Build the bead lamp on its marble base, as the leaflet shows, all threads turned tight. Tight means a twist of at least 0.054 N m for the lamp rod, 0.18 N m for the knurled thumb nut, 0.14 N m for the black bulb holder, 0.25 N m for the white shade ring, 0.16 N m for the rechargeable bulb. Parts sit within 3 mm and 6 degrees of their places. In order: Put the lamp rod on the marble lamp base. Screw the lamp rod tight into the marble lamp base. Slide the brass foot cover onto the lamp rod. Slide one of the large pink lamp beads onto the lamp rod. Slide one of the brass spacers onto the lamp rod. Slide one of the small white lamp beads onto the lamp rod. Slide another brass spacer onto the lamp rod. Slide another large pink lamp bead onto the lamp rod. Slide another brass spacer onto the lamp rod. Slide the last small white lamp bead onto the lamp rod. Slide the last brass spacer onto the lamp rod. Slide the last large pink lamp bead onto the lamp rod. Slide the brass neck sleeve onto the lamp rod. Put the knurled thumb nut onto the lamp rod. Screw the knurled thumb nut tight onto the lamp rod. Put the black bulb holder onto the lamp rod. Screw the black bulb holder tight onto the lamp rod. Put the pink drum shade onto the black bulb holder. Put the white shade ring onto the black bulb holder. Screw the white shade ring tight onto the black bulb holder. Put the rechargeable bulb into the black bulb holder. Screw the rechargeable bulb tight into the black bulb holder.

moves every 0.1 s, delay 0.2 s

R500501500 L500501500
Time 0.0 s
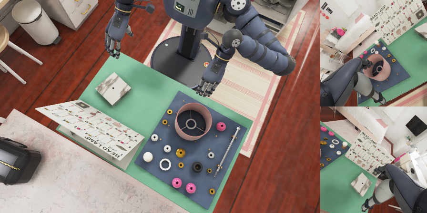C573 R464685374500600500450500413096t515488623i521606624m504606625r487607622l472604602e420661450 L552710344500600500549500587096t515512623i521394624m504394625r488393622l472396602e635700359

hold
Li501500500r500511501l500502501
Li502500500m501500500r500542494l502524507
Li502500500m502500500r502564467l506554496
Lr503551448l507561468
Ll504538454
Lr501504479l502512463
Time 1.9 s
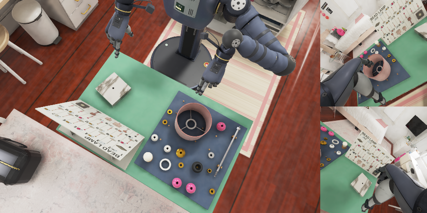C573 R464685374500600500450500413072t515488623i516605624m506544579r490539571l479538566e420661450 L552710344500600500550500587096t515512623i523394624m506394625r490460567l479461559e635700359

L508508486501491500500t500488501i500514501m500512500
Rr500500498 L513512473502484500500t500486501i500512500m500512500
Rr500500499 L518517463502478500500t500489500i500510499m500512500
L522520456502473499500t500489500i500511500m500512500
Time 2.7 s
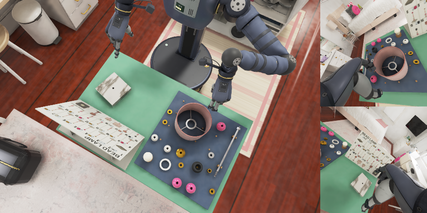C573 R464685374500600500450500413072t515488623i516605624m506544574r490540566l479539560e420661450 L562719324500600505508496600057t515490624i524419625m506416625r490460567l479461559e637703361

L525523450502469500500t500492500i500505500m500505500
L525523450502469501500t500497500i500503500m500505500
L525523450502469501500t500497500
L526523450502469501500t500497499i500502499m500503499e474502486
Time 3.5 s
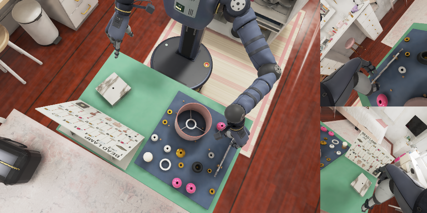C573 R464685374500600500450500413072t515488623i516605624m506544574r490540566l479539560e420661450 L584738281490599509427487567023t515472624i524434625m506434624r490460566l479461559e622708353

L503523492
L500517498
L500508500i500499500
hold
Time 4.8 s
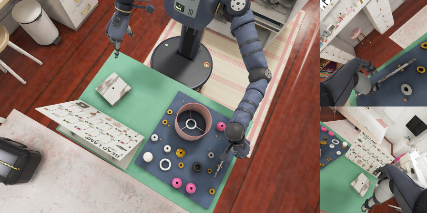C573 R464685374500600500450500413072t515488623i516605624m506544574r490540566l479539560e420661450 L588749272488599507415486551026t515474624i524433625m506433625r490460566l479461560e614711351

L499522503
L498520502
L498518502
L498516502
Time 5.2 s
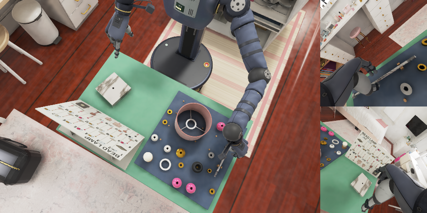C573 R464685374500600500450500413072t515488623i516605624m506544574r490540566l479539560e420661450 L588755273488599507415486551026t515474624i524433625m506433625r490460566l479461560e614714352

L499510501
hold
hold
hold
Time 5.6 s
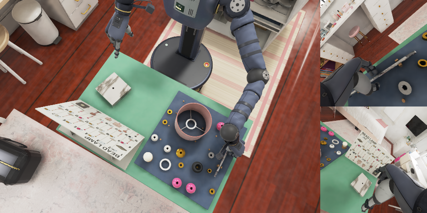C573 R464685374500600500450500413072t515488623i516605624m506544574r490540566l479539560e420661450 L587761274488599507415486551026t515474624i524433625m506433625r490460566l479461560e614716352

L499501500500499500500t500495500i500505500m500505500
hold
Lt500495500i500506500m500505500
Lt500496500i500506500m500505500
Lt500496500i500506500m500505500
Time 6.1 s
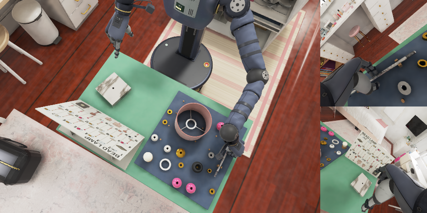C573 R464685374500600500450500413072t515488623i516605624m506544574r490540566l479539560e420661450 L587761274488599507415486551019t515470624i524436626m506436625r490460566l479461560e614716352

Lt500496500i500506500m500505500
Lt500496500i499500499m501500500
L499501501t500496500
Lt500495500
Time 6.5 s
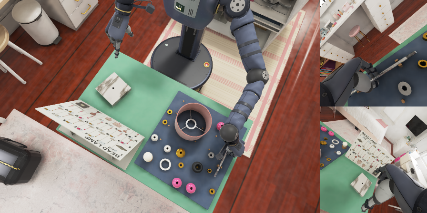C573 R464685374500600500450500413072t515488623i516605624m506544574r490540566l479539560e420661450 L587761274488599507415486551009t515466624i525442626m506441626r490460566l479461560e614716352

Lt500496499i499505499m500504499r500500499l500500499
Lt501490496i499510498m499508497r500500497l500500497
L500500500t502484493i498513496m499512495
L500495500t502482492i498512496r500500497l501500497
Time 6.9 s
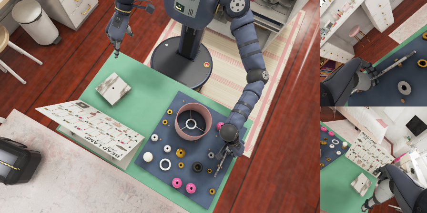C573 R464685374500600500450500413072t515488623i516605624m506544574r490540566l479539560e420661450 L587761274488599507415486551007t515462625i524440625m507440626r490460566l479461560e614716352

L499489501i498512496r500500497l501499498
L499481501r500500497l501499498
L500475500r500500497l500500498
L501469500i498510496r500500497l500500498e502484496
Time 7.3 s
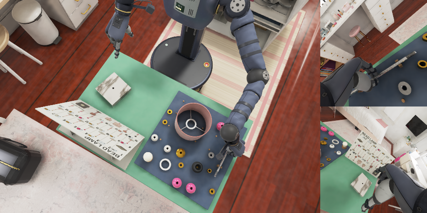C573 R464685374500600500450500413072t515488623i516605624m506544574r490540566l479539560e420661450 L587760274488599507415486551004t515462624i524443626m507443625r490460562l479460556e614716352

L501467500e501483496
L500471500t503481493r500499498l500499498e499486496
L500479500
L500490500
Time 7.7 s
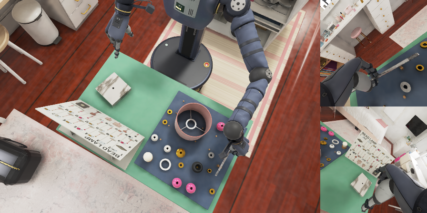C573 R464685374500600500450500413072t515488623i516605624m506544574r490540566l479539560e420660450 L587747274488599507415486551004t515462624i524444625m507443625r491460559l479460554e615710351

L500497500r499499498l500499498
hold
hold
Lr500498499
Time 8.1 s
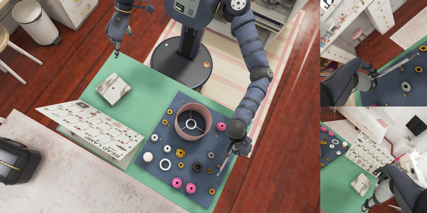C573 R464685374500600500450500413072t515488623i516605624m506544574r490540566l479539560e420661450 L587741274488599507415486551004t515462624i524444625m507443625r490459557l478459551e614708350

R500498501e500496500 L500497501e500495500
R500493501e500490500 L500492500e500490500
R500487501e501484500 L500486500e500484500
R500482501e501480500 L500481501e500480499
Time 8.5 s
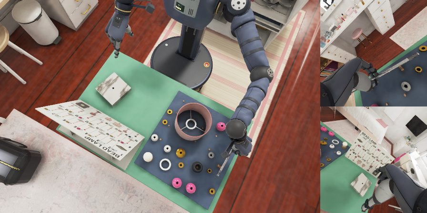C573 R464684374500600500450500413072t515488623i516605624m506544574r490540566l479539560e420660450 L587740274488599507415486551004t515462624i524444625m507443625r490457556l478458551e614708350

R500477500e501477500 L500476501e500477499
R500474500e502476499 L500474500e499476499
R500477501e501477500 L500477500e499477499
R500480501e500478500 L500479500e500478500
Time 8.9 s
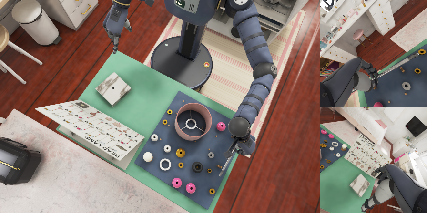C573 R464675374500600500450500413072t515488623i516605624m506544574r490540566l479539560e420653450 L587731274488599507415486551004t515462624i524444625m507443625r490457556l478458551e614700350

R500481501e500478500 L500480501e500477500
R500480500e500477500 L500479501e500477500
R500478500e501476500 L500477500e500476500
R500479501e501477500 L500478500e500477499
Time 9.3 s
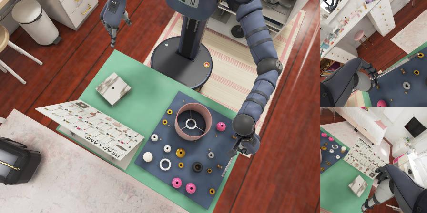C573 R464664374500600500450500413072t515488623i516605624m506544574r490540566l479539560e420641450 L587721274488599507415486551004t515462624i524444625m507443625r490457556l478458551e614688350

R500482501e500479500 L500481500e500479500
R500481501e500478500 L500480501e500478500
R500479500e500477500 L500478500t504481493i497511496m499509496e500477500
R500478500e501477500 L500478500e500476499
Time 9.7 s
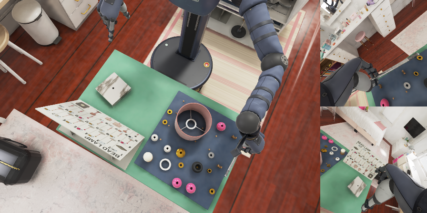C573 R464656374500600500450500413072t515488623i516605624m506544574r490540566l479539560e420634450 L587713274488599507415486551004t515462624i524444625m507443625r490457556l478458551e614681350

R500482501e501479500 L500481501e500479500
R500483501e500479500 L500481501e500480500
R499481500e500478500 L500479500e500478500
R499479500e501477500 L500478500e500477499
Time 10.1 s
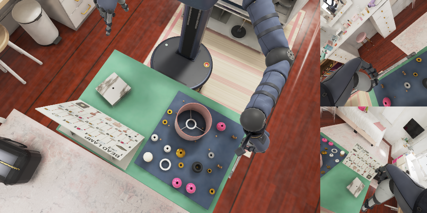C573 R464647374500600500450500413072t515488623i516605624m506544574r490540566l479539560e421625450 L587704274488599507415486551004t515462624i523443626m507443625r490457556l478458551e614672350

R500481501e500479500 L500481501e500479500
R501486501e499481500 L500486501e501480501
R500493501e499487500 L500492500e500486500
hold
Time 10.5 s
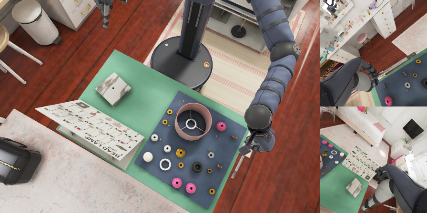C573 R464639374500600500450500413072t515488623i516605624m506544574r490540566l479539560e420616450 L587695274488599507415486551004t515462624i523443626m507443625r490457556l478458551e614664350

hold
hold
hold
hold
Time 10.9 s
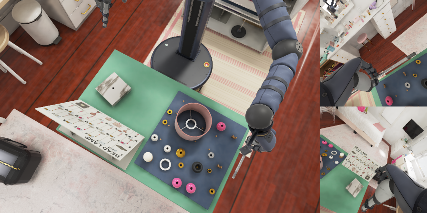C573 R464638374500600500450500413072t515488623i516605624m506544574r490540566l479539560e420613450 L587694274488599507415486551004t515462624i523443626m507443625r490457556l478458551e614661350

B503500503
B514500514
B529501529
R499503494 L500503496 B540501541
L501506494t502482493i498512495 B543502544
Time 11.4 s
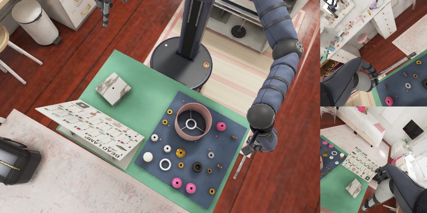C573 R464637372500600500452500412072t515488623i516605624m506544574r490540566l479539560e419613446 L589693273488599507414486550004t515462624i523443626m507443625r490457556l478458551e615661349

B538501538
B524501524
L499495507 B509500505
R500497513 L499493510 B500500489
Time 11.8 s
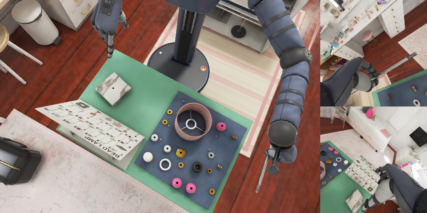C573 R469639344500600501463501407072t515488623i516605624m506544574r490540566l479539560e416613416 L605695262487599506409486539004t515462624i523444625m507443625r490457556l478458551e622661343

B499500473
L498496504 B499500459
B500500447
R495505492 L494505493501501499500 B500500438
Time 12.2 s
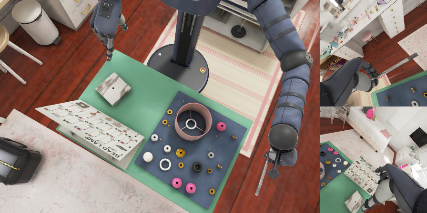C573 R467637347500600500461500408072t515488623i516605624m506544574r490540566l479539560e414613416 L601694261487599505410486540004t515462624i523444625m507443625r490457556l478458551e619661340

B500500432
R499499505 B500500427
B500500425
L500498503 B500500426
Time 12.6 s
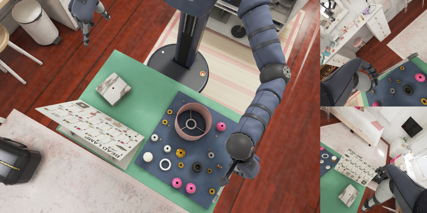C573 R448638359500600501445501416072t515488623i516605624m506544574r490540566l479539560e410613439 L565695251489599509419486556004t515462624i523444625m507443625r490457556l478458551e597661327

B500500431
L500503498 B500500439
B500500448
R503500501 L503499501 B500500460
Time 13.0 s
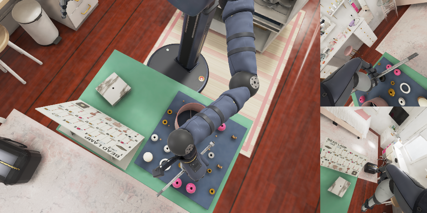C573 R431638382500600500428500430072t515488623i516605624m506544574r490540566l479539560e410613468 L521694252491599510433486573004t515462624i523444625m507443625r490457556l478458551e569660317

B500500473
B500500488
R501501497 L503502498
hold
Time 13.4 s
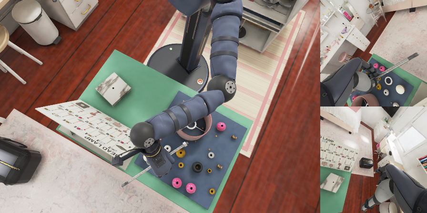C573 R423638397500600500420500440072t515488623i516605624m506544574r490540566l479539560e414613483 L497694255492599511442486581004t515462624i523444625m507443625r490457556l478458551e552660314

hold
hold
hold
hold
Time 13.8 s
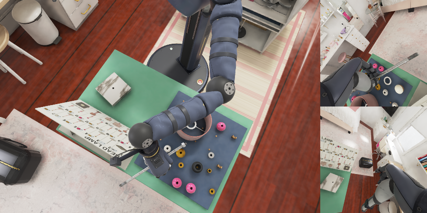C573 R424638396500600500420500440072t515488623i516605624m506544574r490540566l479539560e414613483 L497694255492599512443486581004t515462624i523444625m507443625r490457556l478458551e552661314

L500500500
hold
hold
R501511498499499499500t500502501i500498501 L495501511498503504500
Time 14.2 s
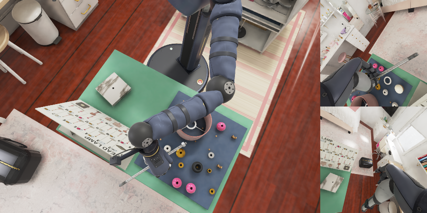C573 R423638396500600500420500440072t515488623i516605624m506544574r490540566l479539560e414613483 L497694255492599511443486581004t515462624i523444625m507443625r490457556l478458551e552661314

R502524494497499498500t500505501i500496501 L489503523496506509500
R503538490495498496500 L483506534494509514500
R504547486494497495500t500507501i500494501 L479507541493512517500
R504554484493496494500t500509502i500490502m500500499r500500499l500500499 L477507546493514518500
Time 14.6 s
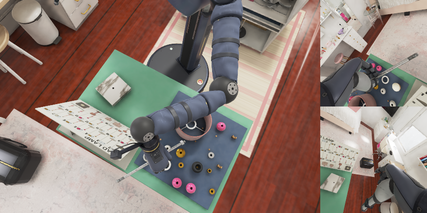C573 R424642395502600498421500439069t515489623i516603625m506544574r490540566l479539560e413616483 L494695259487599509447485584004t515462624i523444625m507443625r490457556l478458551e557663315

R504557484493496494500t500502500i500497500m501500500r500500499e494531502 L477507548493514519500e533508507
R504558484492497494500t500505501i500493501m500500499e495531501 L476508548493513520500e531505507
R505557483492497494500t500515502i500483501m500500497r500500498l500500498e496535500 L476509548494513520500
R505558483492497494500t500499500i499500500m500500501r500500501l500500501e498536498 L476509548495514521500t504482493i498512495
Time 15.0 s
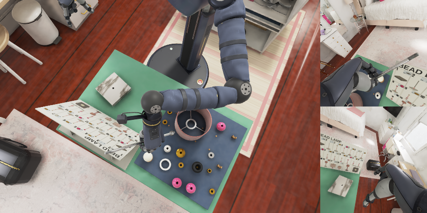C573 R426664388510599490424501435057t515497625i516594626m506544574r490540566l479539559e409629483 L484697278463593503468484593004t514462624i523444625m507443625r490457556l478458551e571668317

R505559482493497494500t500503500i500495500m500500499r500500499l500500499 L475510547496514521500
R505559482493496493500t500490497i500513498m500500502r500500501l500500501 L474509547497514521500
R504559482492496493500t500494498 L474509547498513521500e510513509
R503559483492497494500 L475510548499513522500
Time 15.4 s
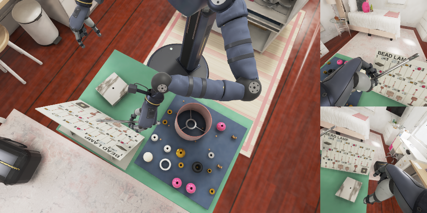C573 R428688380520596480427501432050t515502626i515589627m506544573r490540565l479539559e408645483 L472700298438578505492486599004t515463624i524444625m507443625r490457556l478458551e580672321

R504558483493497494500e507535494 L475510547500514522500
R505559482493497493500e508533493 L475511546501514521500
R504559481493497493500 L474511545503513521500
R504558482493497494500 L474511544504513521500
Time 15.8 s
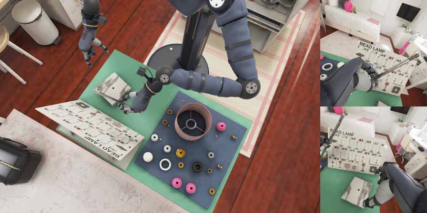C573 R431713372531591472431501427059t515496624i515597625m506544574r490540566l478539559e410661481 L461703319419555519515489598004t515463624i524444625m507443625r490457556l478458551e583681326

R503555483493497494500 L474510544504513521500
R502548487495498495500 L474510544504513521500
R501540491496499497500 L474512544504513520500
R500532495e508513492 L477514538504511518500
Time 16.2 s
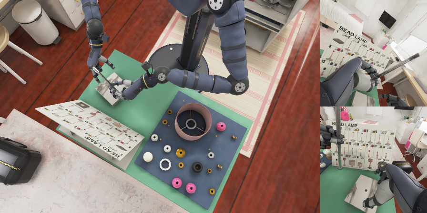C573 R433737364541584466435501424060t515496624i515597625m506544574r490540566l478539559e416676476 L449706339412528538537493593004t515463624i524444625m507443625r490457556l478458551e580698337

R499525499499500500500e505508494 L481518530503509514500
R499513500e503504498 L490521518502505508500
R500505500e501502500 L497521507501502503500
L500514501
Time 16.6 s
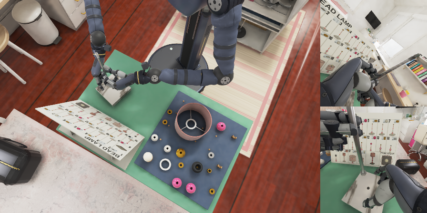C573 R434751362544582463436500423060t515496624i515597625m506544574r490540566l478539559e420683472 L439711356415503553553500585004t515463624i524444625m507443625r490457556l478458551e572714355

hold
hold
Lt505482493
hold
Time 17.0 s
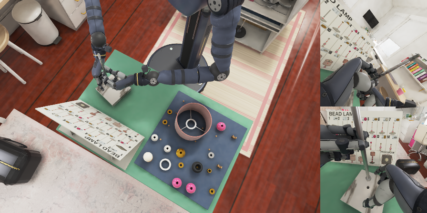C573 R434752361544582463436500423060t515496624i515597625m506544574r490540566l478539559e420684472 L438717357416500555555500584004t515463624i524445625m507443625r490457556l478458551e571717360

hold
R500510500 L500506499501500499500
R500518499 L500511499502500498500
R500518499 L500514499502500497500
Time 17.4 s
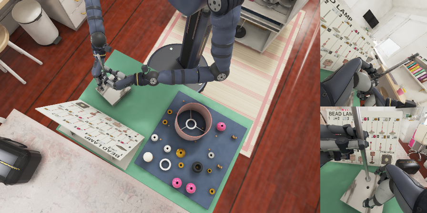C573 R434752361544582463436500423060t515496624i515597625m506544574r490540566l478539559e420684472 L438717357416500555555500584004t515463624i524444625m507443625r490457556l478458551e571717360

R500514499 L500513499502500497500
R500512500 L500513499503500497500
R500511500 L500511500502500497500
R500510500 L500506500501500498500
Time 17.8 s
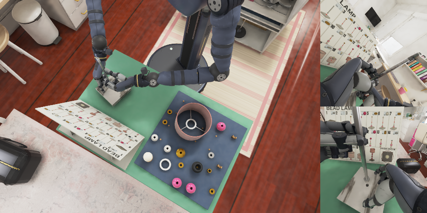C573 R434759361544582463436500423060t515496624i515597625m506544574r490540566l478539559e423687470 L438722357416502555555495584004t515463624i524444625m507443625r490457556l478458551e570717360

R501512501 L500503499
R502513501t498502500i499500500
Rt496503500
Ri497501500
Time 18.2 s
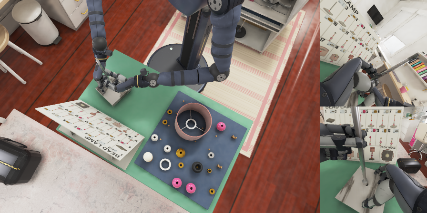C573 R433760361544581463436500423061t518495624i517597625m506544574r490540566l478539559e423687469 L438724357416503555554493584004t515463624i524444625m507443625r490457556l478458551e570716359

Rt495504501
Rt494504501
Rt494504501i497501500
Rt493504500
